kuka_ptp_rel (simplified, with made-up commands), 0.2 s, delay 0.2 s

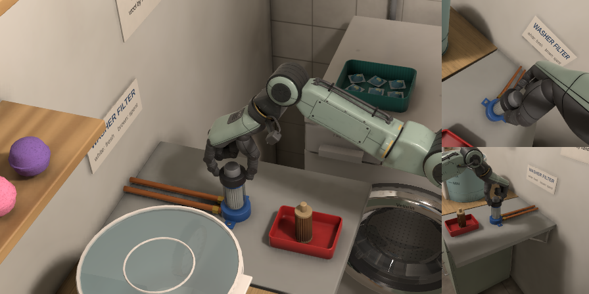R joints 6 16 94 8 -74 -13, 681 -14 125, 0 0 -100, 99 13 0, 33, tips 19 20 149, 20 92 150, 8 53 77, -13 50 68. Torso joints 837. Base. Camera 191 1058 1198, 33 -69 -65, -93 -37 -8

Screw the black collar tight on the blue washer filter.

PTP_REL {A1 -3.56, A2 0.41, A3 -0.71, A4 -10.63, A5 -2.28, A6 17.05}
GRIP(18.8)
